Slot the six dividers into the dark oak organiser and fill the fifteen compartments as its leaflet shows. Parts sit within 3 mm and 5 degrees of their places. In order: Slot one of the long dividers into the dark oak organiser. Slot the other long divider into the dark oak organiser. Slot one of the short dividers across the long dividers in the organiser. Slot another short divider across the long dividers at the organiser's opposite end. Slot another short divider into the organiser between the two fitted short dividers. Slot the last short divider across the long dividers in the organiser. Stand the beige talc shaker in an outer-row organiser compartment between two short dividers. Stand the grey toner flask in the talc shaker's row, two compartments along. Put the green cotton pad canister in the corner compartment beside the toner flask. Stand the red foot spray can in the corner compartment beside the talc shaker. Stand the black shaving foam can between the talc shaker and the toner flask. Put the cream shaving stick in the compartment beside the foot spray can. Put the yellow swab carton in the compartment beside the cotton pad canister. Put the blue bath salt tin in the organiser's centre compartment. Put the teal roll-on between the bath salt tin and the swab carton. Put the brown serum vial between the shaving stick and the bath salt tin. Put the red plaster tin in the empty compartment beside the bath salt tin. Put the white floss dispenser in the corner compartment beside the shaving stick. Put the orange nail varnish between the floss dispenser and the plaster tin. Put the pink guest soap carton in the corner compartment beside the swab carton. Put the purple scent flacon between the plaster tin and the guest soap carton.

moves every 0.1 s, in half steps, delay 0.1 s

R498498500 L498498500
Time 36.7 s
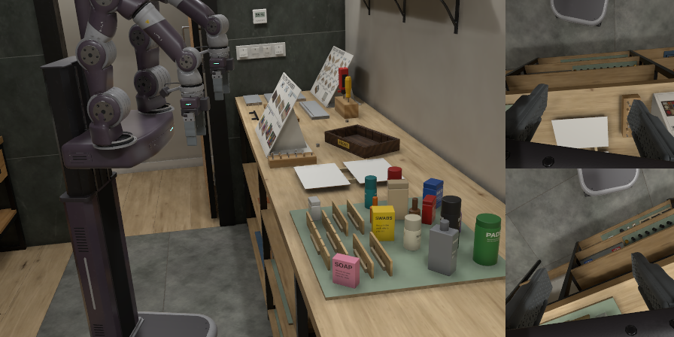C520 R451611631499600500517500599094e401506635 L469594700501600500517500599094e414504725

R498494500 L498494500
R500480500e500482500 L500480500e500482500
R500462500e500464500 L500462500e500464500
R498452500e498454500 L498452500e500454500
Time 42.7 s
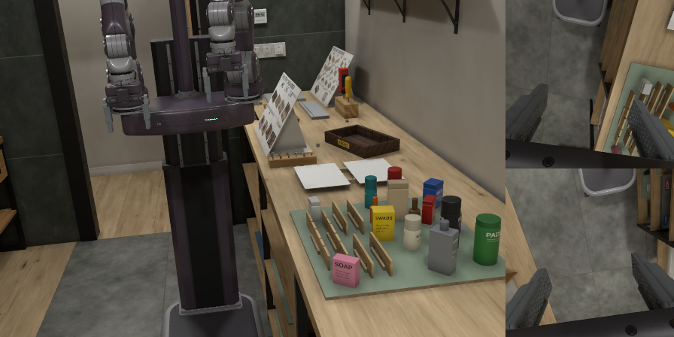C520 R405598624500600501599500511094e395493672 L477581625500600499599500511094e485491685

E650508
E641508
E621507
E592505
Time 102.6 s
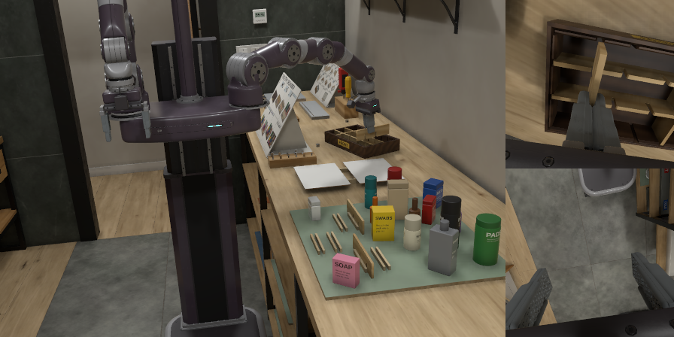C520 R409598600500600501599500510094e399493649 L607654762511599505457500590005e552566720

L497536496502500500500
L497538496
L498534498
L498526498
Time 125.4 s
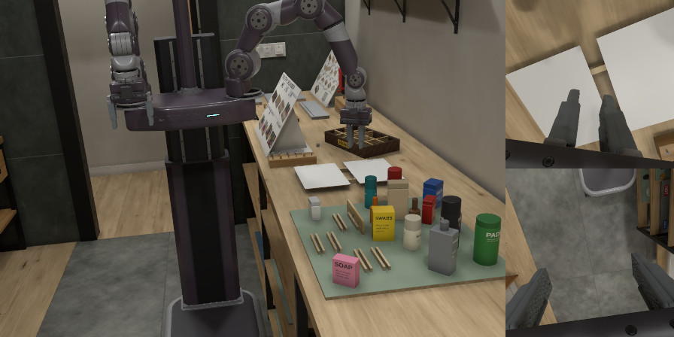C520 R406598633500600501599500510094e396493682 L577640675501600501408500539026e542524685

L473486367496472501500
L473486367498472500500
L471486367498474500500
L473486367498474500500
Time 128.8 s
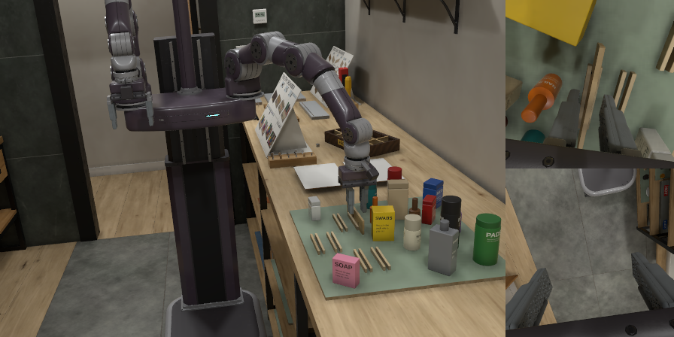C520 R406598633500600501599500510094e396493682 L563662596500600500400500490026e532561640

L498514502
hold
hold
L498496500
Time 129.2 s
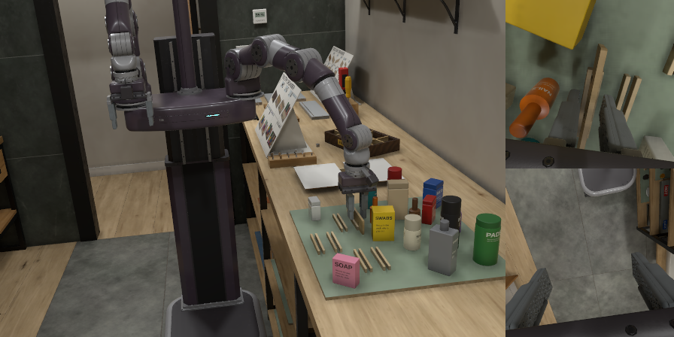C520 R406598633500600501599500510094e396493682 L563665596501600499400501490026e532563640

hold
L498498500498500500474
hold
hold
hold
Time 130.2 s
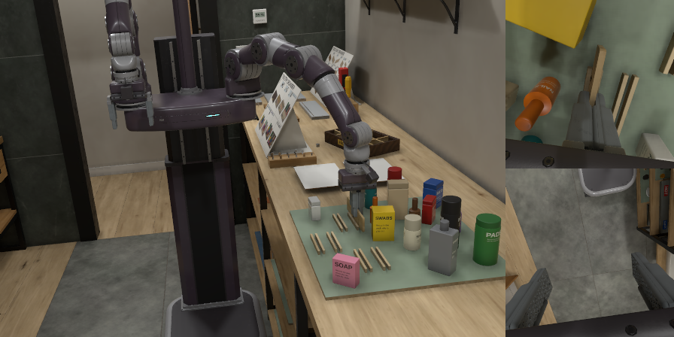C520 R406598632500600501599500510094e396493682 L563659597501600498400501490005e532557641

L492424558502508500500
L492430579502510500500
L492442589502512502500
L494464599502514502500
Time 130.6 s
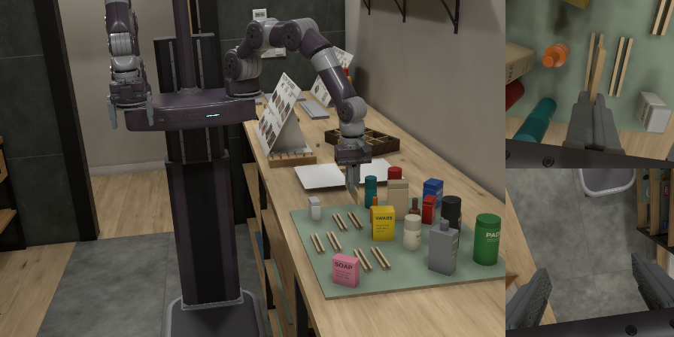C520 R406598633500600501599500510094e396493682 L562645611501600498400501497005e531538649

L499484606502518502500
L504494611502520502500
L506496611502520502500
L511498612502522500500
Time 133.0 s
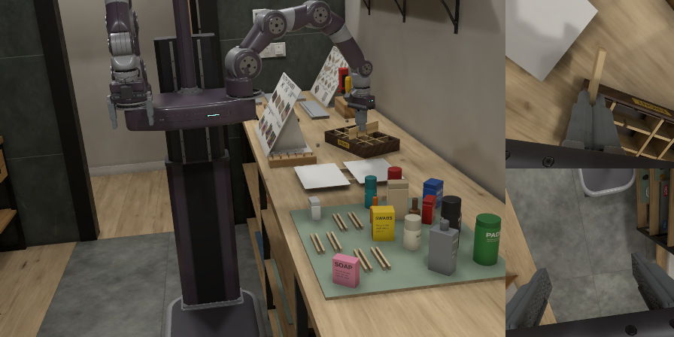C520 R406598633500600501599500510094e396493682 L596644746500600499444501583005e551537728

L530502606502518498500
L526512599502516500500
L522526587504514499500
L513534561504510497500
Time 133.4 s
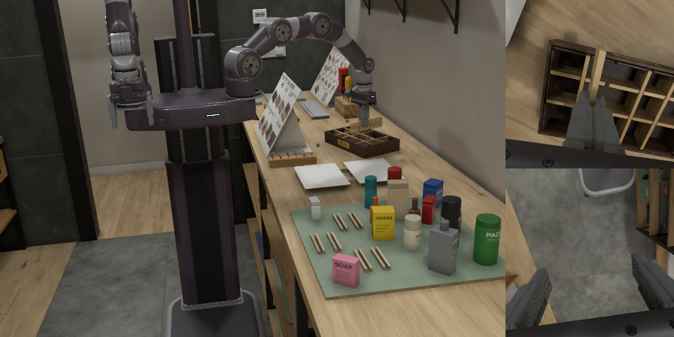C520 R406598633500600501599500510094e396493682 L602647766500600500455500589005e553549739

L507532535502506498500
L501520514
L498506502
hold
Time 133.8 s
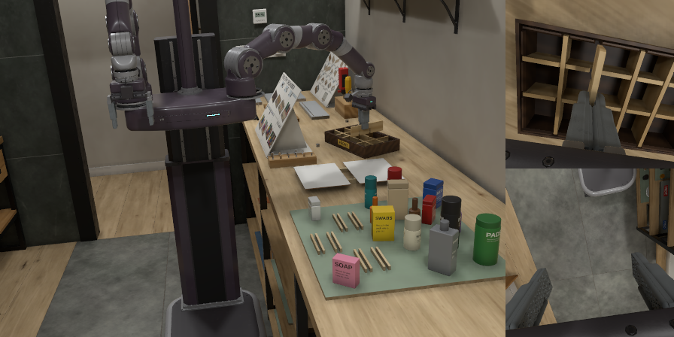C520 R406598633500600501599500510094e396493682 L603652771501600500457500590005e553555742

hold
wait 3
L499498496
hold
hold
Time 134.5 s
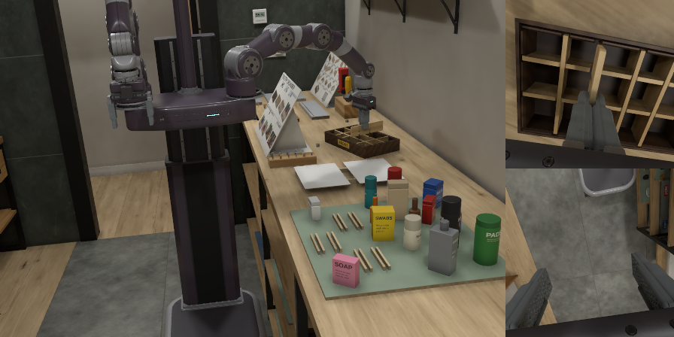C520 R406598633500600501599500510094e396493682 L603652771501600500457500590005e553555741

hold
L495506497
L493518495
L495526497
L498530498
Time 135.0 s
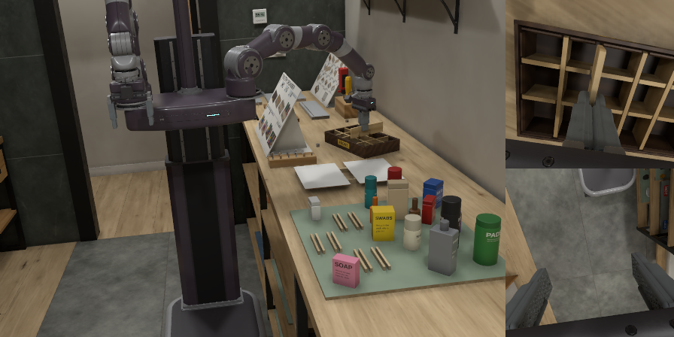C520 R406598633500600501599500510094e396493682 L602654771500600500457500590005e554557742

L498532498
L498532498
L498528498
L498524498
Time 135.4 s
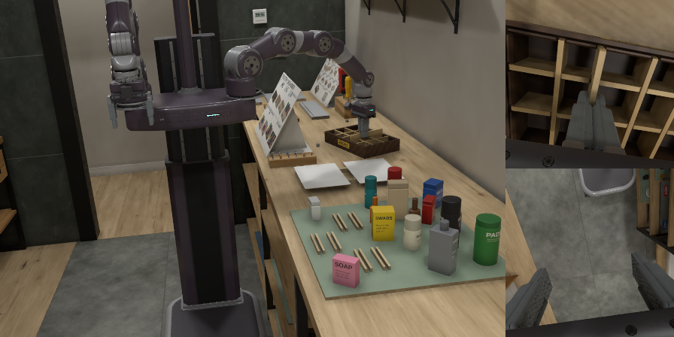C520 R406598633500600501599500510094e396493682 L602662771500600500457500590005e554563742

L498518498
L500512498
hold
L498500498
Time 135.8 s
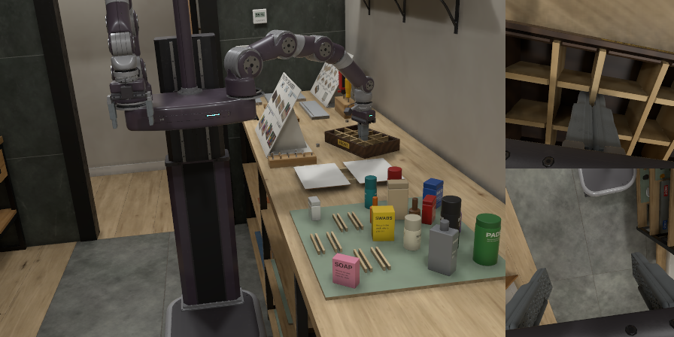C520 R406598633500600501599500510094e396493682 L602666771500600500457500590005e555566742

hold
hold
L498500498502500500539
hold
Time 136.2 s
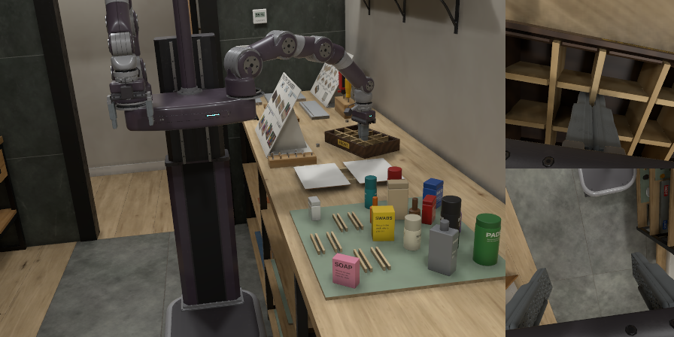C520 R406598633500600501599500510094e396493682 L602666771500600500457500590010e555566742

hold
hold
hold
hold
L500470498
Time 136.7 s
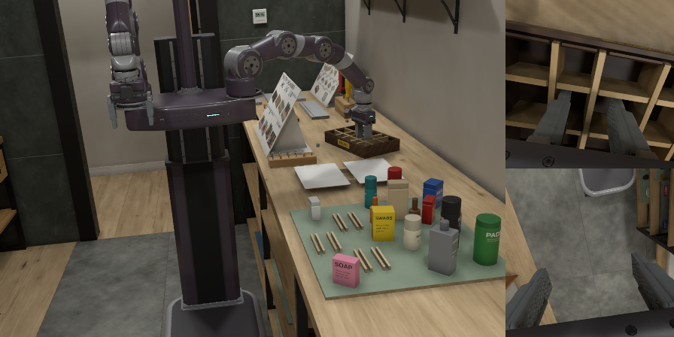C520 R406598633500600501599500510094e396493682 L602666771501600501457499590044e555566742

L499442494
L497430474
L493436450500504500500
L494448422500506498500
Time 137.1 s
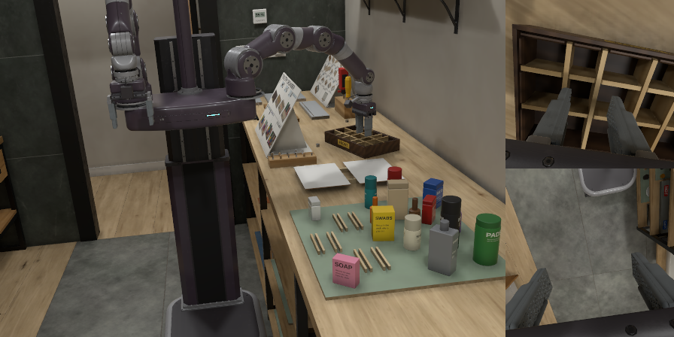C520 R406598633500600501599500510094e396493682 L602653766501600501458499591044e554553739

L492464404500508498500
L493472394502508498500
L492476392502510498500
L490478392499510496500
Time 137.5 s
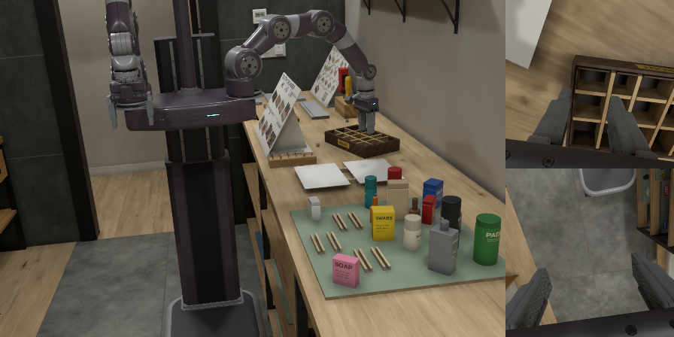C520 R406598633500600501599500510094e396493682 L601647745504600503464499593044e553540726

L490480392499510496500
L492478392499512496500
L492478390499512496500
L492480392499510496500
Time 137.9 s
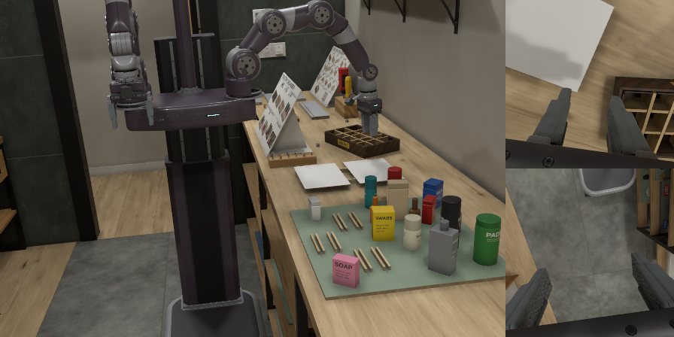C520 R406598633500600501599500510094e396493682 L600643722508600503471500596044e552532713

L492480392499512496500
L492480392499512496500
L490478392499512496500
L492478392499512496500
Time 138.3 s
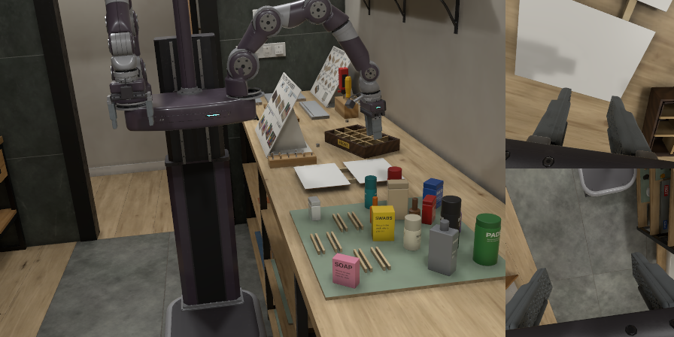C520 R406598633500600501599500510094e396493682 L599639699511599503479500598044e549528699

L492480392499512496500
L492480392499512496500
L492480392499514494500
L494478391499514494500
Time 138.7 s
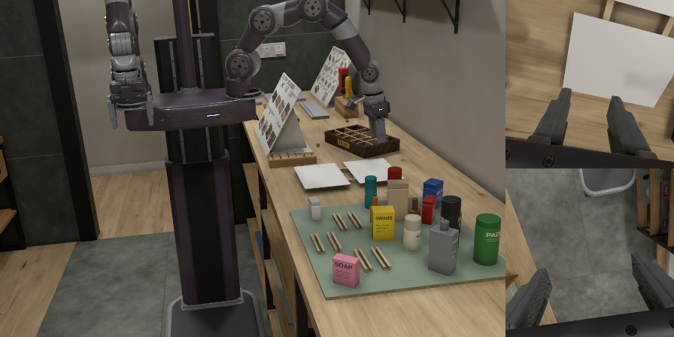C520 R406598633500600501599500510094e396493682 L597635676515599502488500599044e545525687

L492478392499512494500
L492480392497512496500
L492480392497512496500
L492480392499512496500
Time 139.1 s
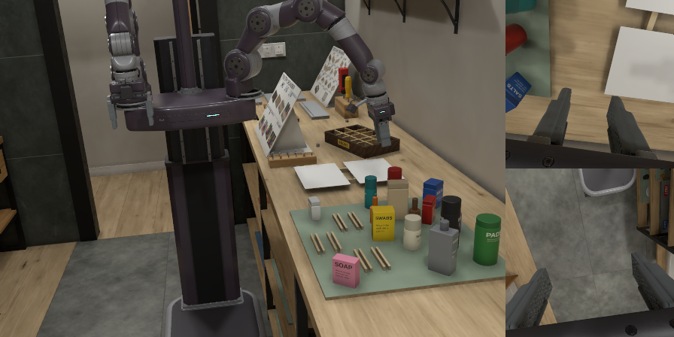C520 R406598633500600501599500510094e396493682 L596631653518598501497500600044e542526675

L492480392499512494500
L492484392497510494500
L490488392497510496500
L492492392497510496500
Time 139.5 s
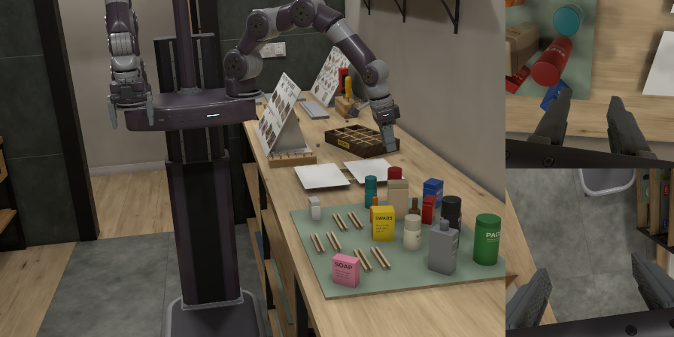C520 R406598633500600501599500510094e396493682 L595628630521598499504500600044e539529664

L492498392499510494500
L492508400499510494500
L492516410497508496500
L494524436498506498500
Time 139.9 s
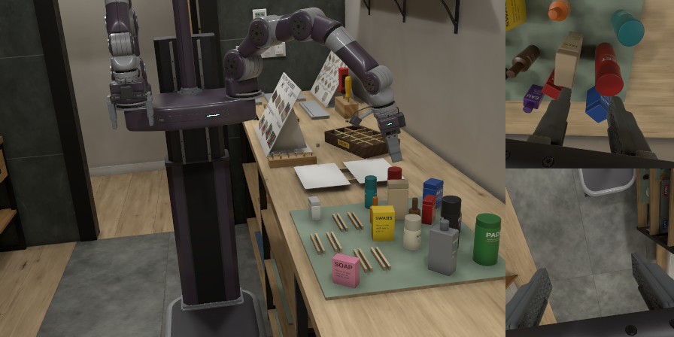C520 R406598632500600501599500510094e396493682 L594629609524597497511500599044e537539652

L495526462
L497518484498502498500
hold
hold
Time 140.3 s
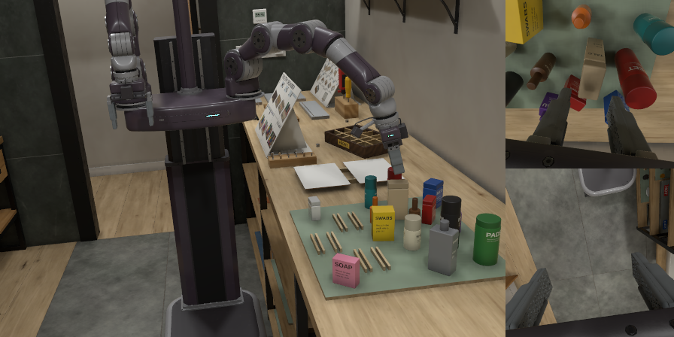C520 R406598633500600501599500510094e396493682 L594634603524597496513500599044e538544649

hold
hold
L498498500
L498504500500500500506
L496516501
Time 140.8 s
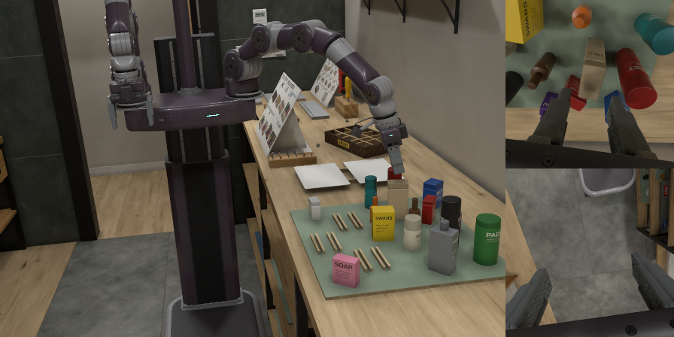C520 R406598633500600501599500510094e396493682 L594634603525597496513501599046e538544649

L496530501
L496538503
L496538503
L498534502
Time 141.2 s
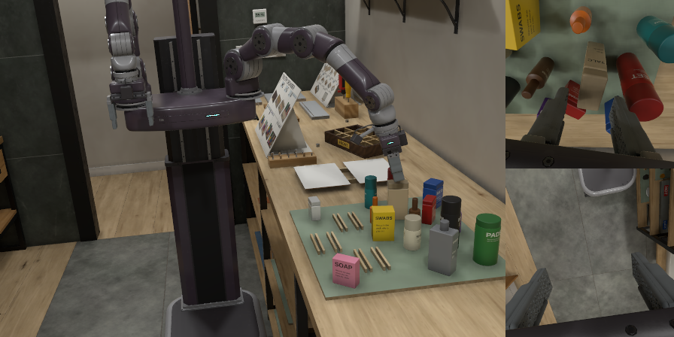C520 R406598633500600501599500510094e396493682 L593641603524597496513501599050e539550648

L498526500
L496520503
L498510502
L498504502
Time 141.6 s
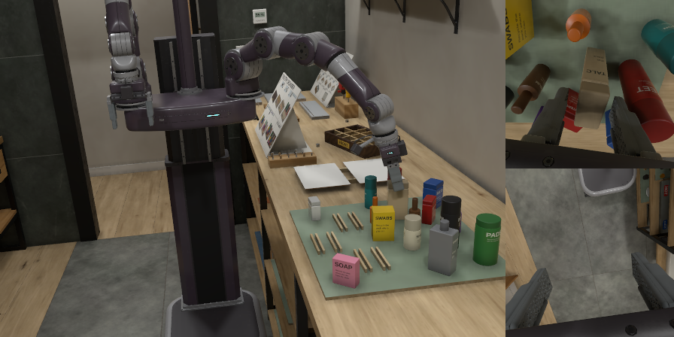C520 R406598633500600501599500510094e396493682 L593647603524597496513501599050e539553647

hold
hold
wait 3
L497496505
hold
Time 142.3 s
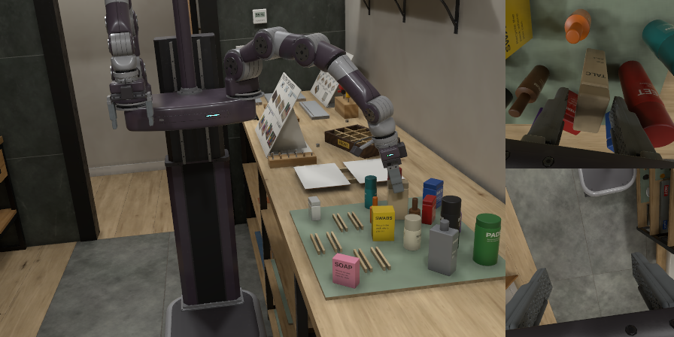C520 R406598633500600501599500510094e396493682 L594647603525597496513501599050e539553648

hold
hold
L498496502500500500476
hold
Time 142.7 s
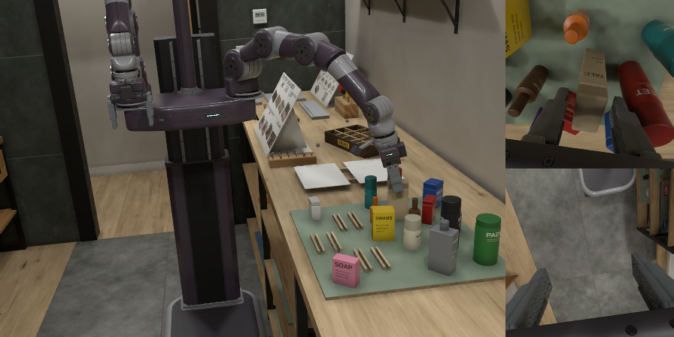C520 R406598633500600501599500510094e396493682 L593647604524597496513501599041e539553648

hold
hold
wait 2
L498468502500500500504
L499436506
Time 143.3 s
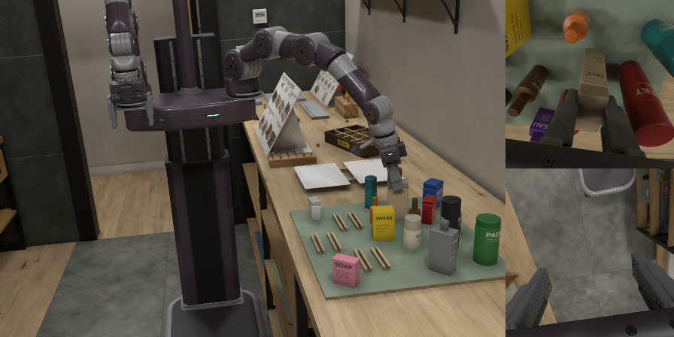C520 R406598633500600501599500510094e396493682 L594645604524597496513500599030e539551648

L499406514
L500392520500498500500
L500384522
L502386524
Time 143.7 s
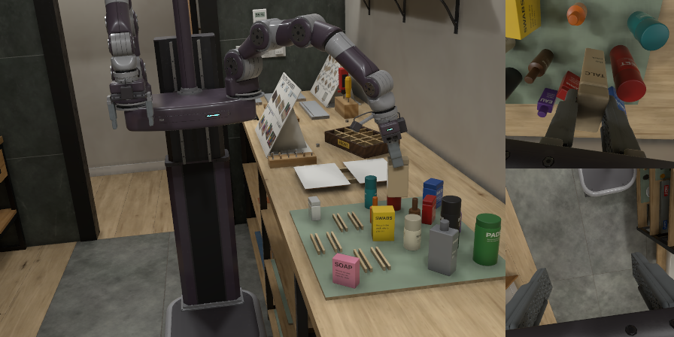C520 R406598633500600501599500510094e396493682 L594624607525597496512501599030e536536653

L503394526500498500500
L503406530
L505436550502496500500
L509464570502494502500
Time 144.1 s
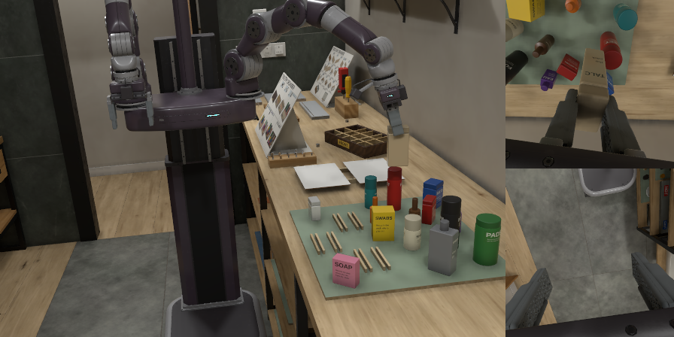C520 R406598632500600501599500510094e396493682 L595606614525597497510501599030e534524659

L513484591500492500500
L513494605500490500500
L513504614500490500500
L513510614500488500500
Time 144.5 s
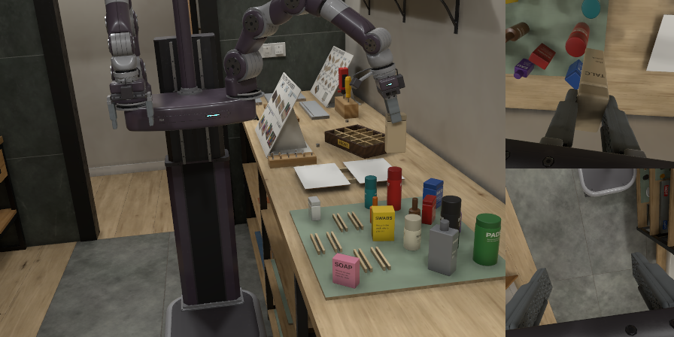C520 R406598633500600501599500510094e396493682 L598605635525597498504501600030e533517671

L514512611502488500500
L514514611502488500500
L512516612502488500500
L512514612502488500500
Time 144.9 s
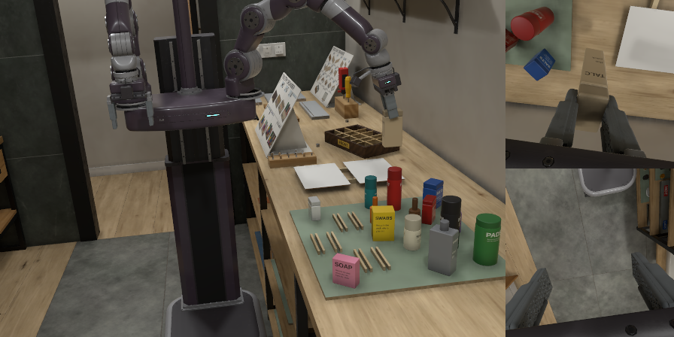C520 R406598633500600501599500510094e396493682 L602609658525597500495501600030e535514681

L514514611502488500500
L514514611502488500500
L514516611502488500500
L514516611500488500500
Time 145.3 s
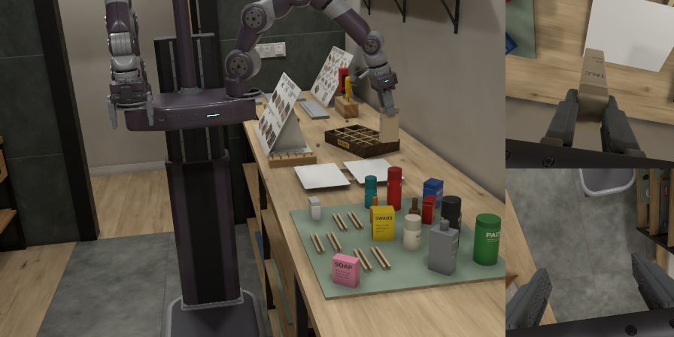C520 R406598633500600501599500510094e396493682 L605613682525597503487501599030e538514692

L514516611500488500500
L514514611502486500500
L514516611502486500500
L514516611502488498500
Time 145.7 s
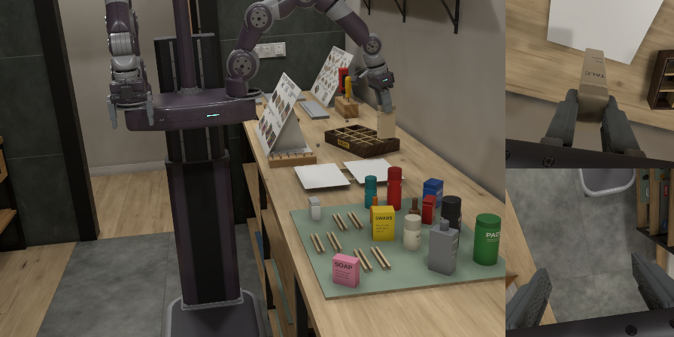C520 R406598633500600501599500510094e396493682 L608617705524597505478501597030e541517702

L514516611502488498500
L514514611502488500500
L516516609502488500500
L516516611502488498500
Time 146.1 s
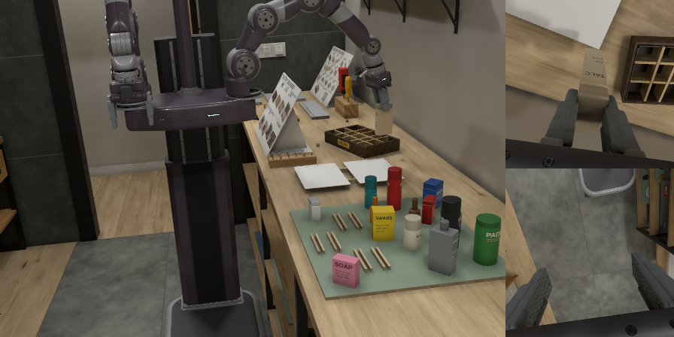C520 R406598633500600501599500510094e396493682 L612621729523597507469501595030e545522714

L516516611502490498500
L514514609502490500500
L516514609502490500500
L516518609502490498500
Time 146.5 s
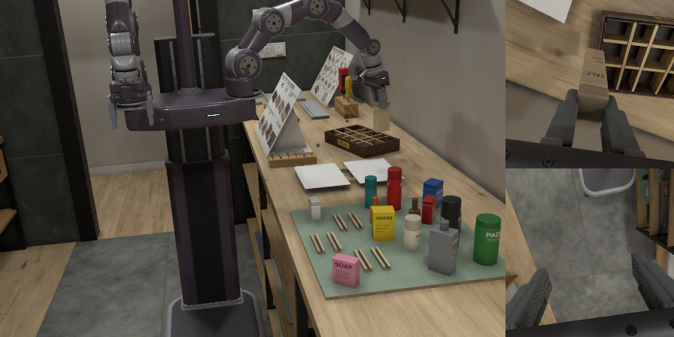C520 R406598633500600501599500510094e396493682 L615624752523597509463500593030e549530726

L515524603502490498500
L513528591502492498500
L508532566
L505530538502498500500
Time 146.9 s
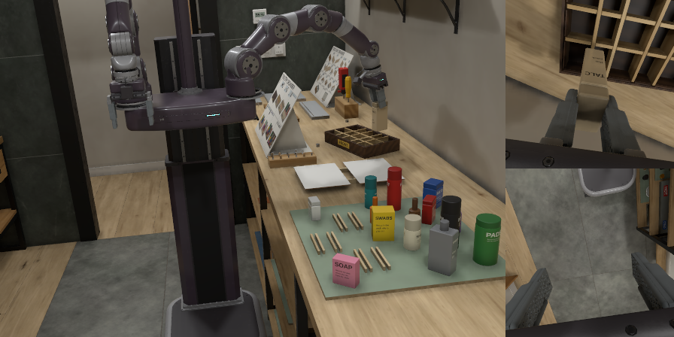C520 R406598633500600501599500510094e396493682 L618631771523597510458501591030e551541737

L501518514502498500500
L500504502
hold
hold
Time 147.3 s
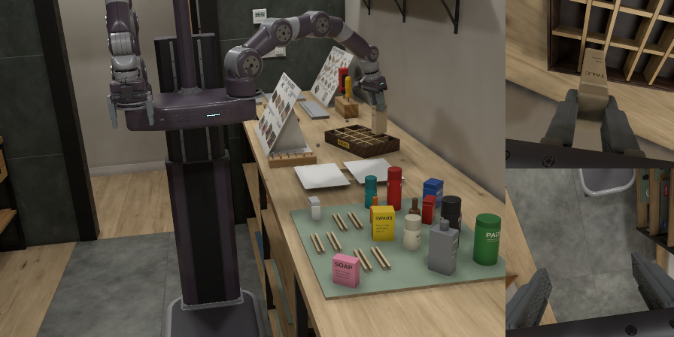C520 R406598633500600501599500510094e396493682 L618633773522597511457500590030e552544738

hold
hold
L499498496
hold
hold
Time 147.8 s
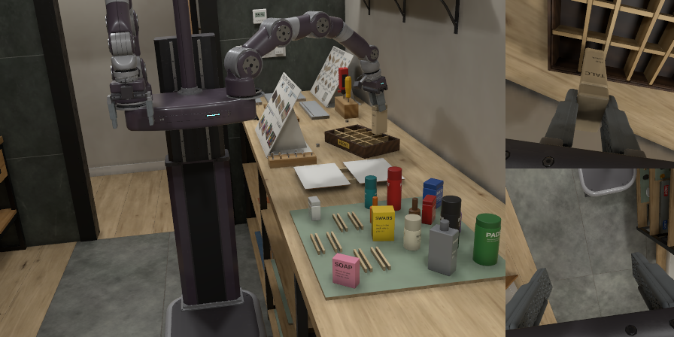C520 R406598633500600501599500510094e396493682 L619634773522597511457500590030e552544738

hold
L495508497
L495518497502500502500
L495526497
L497528496
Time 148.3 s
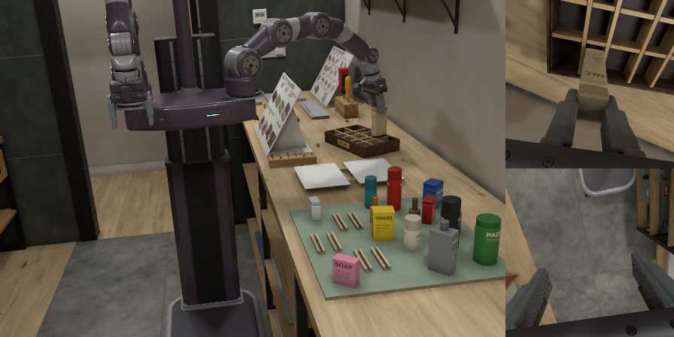C520 R406598633500600501599500510094e396493682 L618637773522597512457499590030e553547738

L498530498
L498530498
L498528498
L498524498
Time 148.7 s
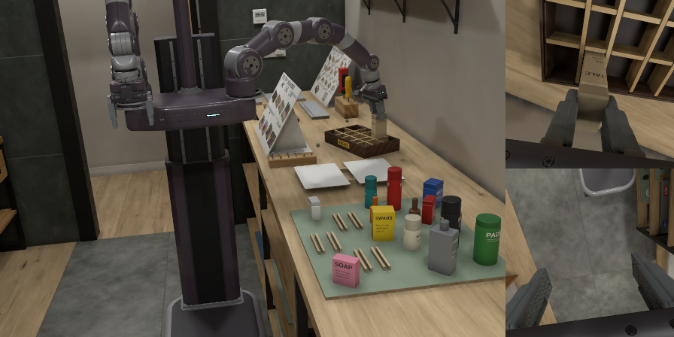C520 R406598633500600501599500510094e396493682 L618644773521597512457499590030e554552738

L498518498
L498512498
L498504498
hold
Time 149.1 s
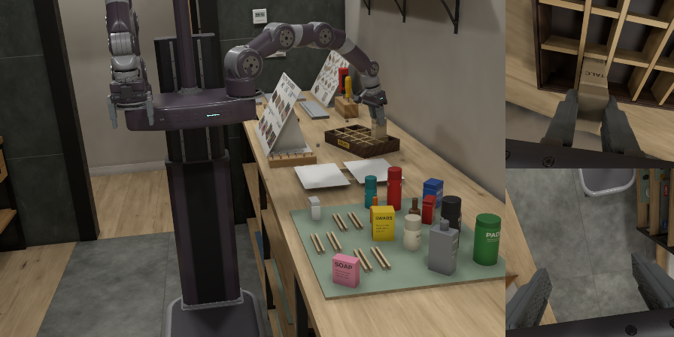C520 R406598633500600501599500510094e396493682 L618647773522597511457499590030e555554738

hold
L500500498
L500500498500500500526
hold
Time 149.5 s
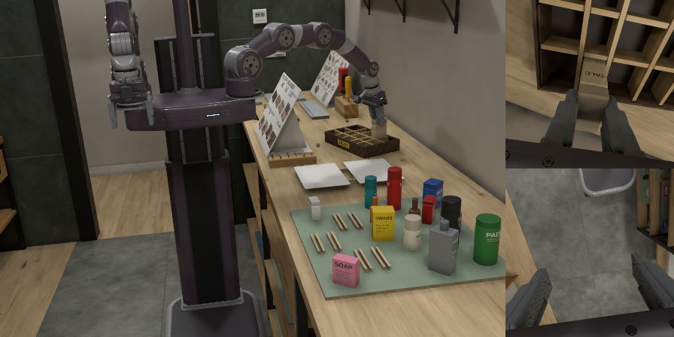C520 R406598633500600501599500510094e396493682 L618647773522597512457499590030e555554738

hold
L498498498
hold
hold
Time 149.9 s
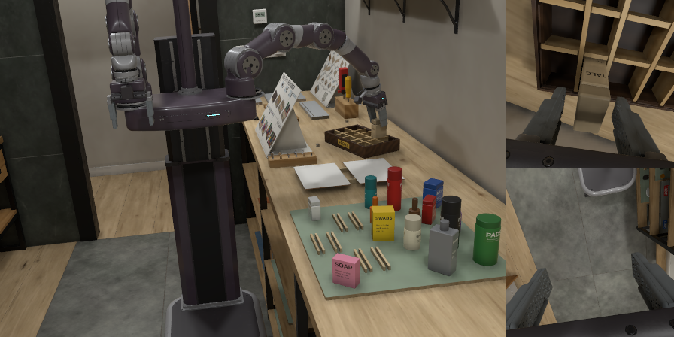C520 R406598633500600501599500510094e396493682 L618648773522597511457499590056e555554738

hold
hold
L499470494
L497444486
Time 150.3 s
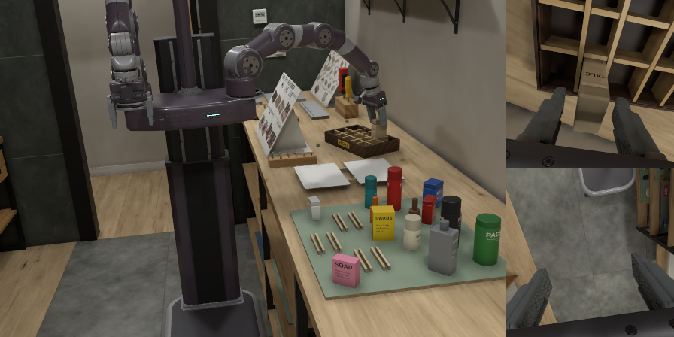C520 R406598633500600501599500510094e396493682 L618646772522597511457499590056e554552738

L493428473
L490432457
L488450435
L486476413
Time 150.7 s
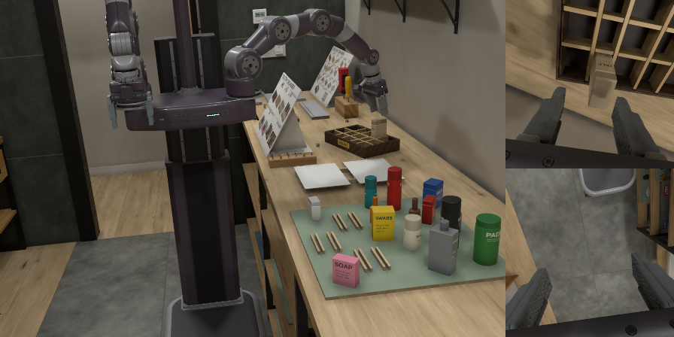C520 R406598633500600501599500510094e396493682 L617633764522597512457499590056e552539732

L484502401
L483520395
L481528396
L481530400
